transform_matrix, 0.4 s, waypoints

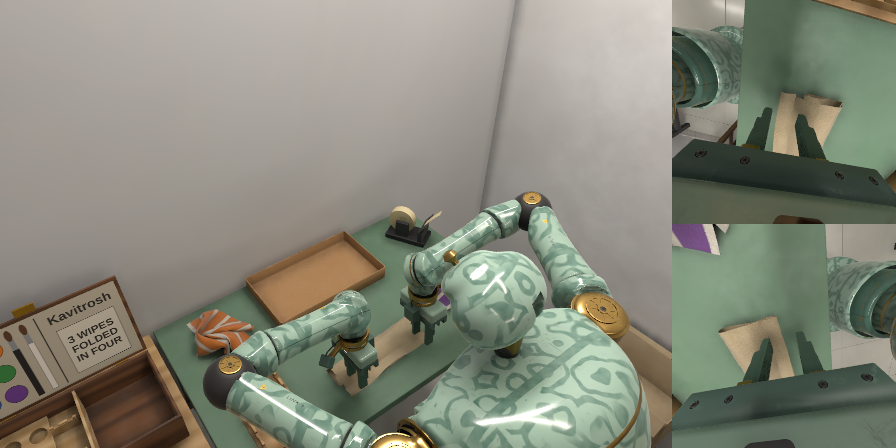R 419 -114 44, -8 0 -100, -100 0 8, 34. L 419 86 44, -8 -1 -100, 100 0 -8, 34. Base. Camera -163 510 1087, 64 -43 -64, -58 -81 -4
right matrix: -0.003 -0.997 -0.078 0.419 -1.000 0.002 0.003 -0.114 -0.002 0.078 -0.997 0.044; gripper: 0.034
left matrix: -0.002 0.997 -0.076 0.419 1.000 0.001 -0.008 0.086 -0.008 -0.076 -0.997 0.044; gripper: 0.034
base: 0.000 0.000 0.000

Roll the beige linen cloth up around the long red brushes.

right matrix: -0.002 -1.000 -0.005 0.453 -1.000 0.002 0.003 -0.128 -0.003 0.005 -1.000 0.054
left matrix: -0.003 1.000 -0.004 0.445 1.000 0.003 -0.011 0.100 -0.011 -0.004 -1.000 0.053
